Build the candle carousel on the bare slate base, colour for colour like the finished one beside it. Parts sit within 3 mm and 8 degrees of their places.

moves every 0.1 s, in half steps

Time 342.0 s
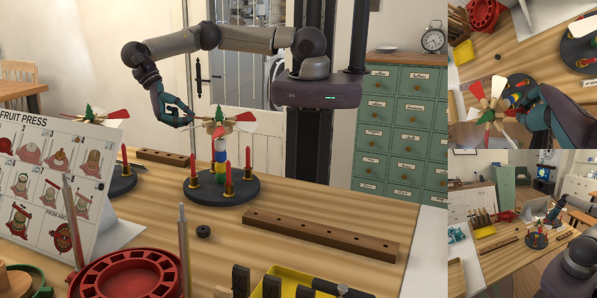C521 R470585530593534489465584459000t515541624i523554625m506554625r490543556l478541551e481540623

hold
hold
hold
Rt501509497i500495498m500495498
Rt500503499i500498499m500498499
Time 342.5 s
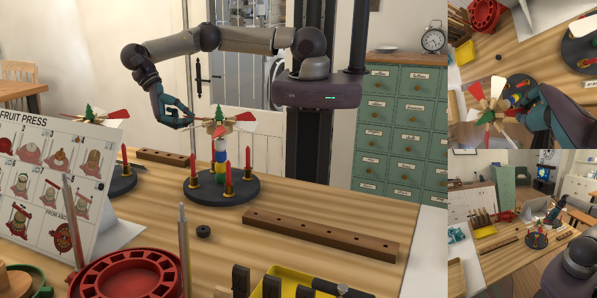C521 R470585529594533489465584458000t515541624i523554625m506554625r490543556l478541551e481541623

Rt500499500i500501500m500501500
Rt500497500i500503500m500503500
Rt500495500i500505500m500505500
Rt500488500i500511500m500511500r500498503l500500503
Rt500490500i500509500m500508500r500497504l500499503
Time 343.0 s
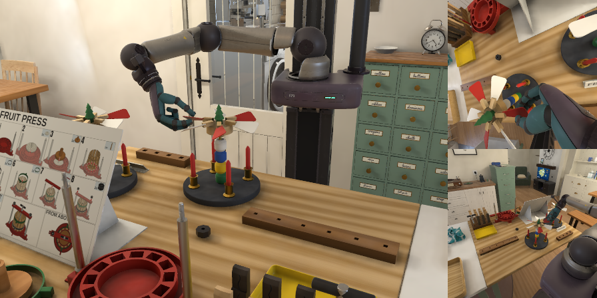C521 R470585529594533489465584458014t515533624i523562625m506562625r490542558l478541552e481541623

Rr500498506l501498506
Rr500499503l500499503
Rr500500502
R503500500r500500502l500500502
hold
R503500500500498500500r500500502
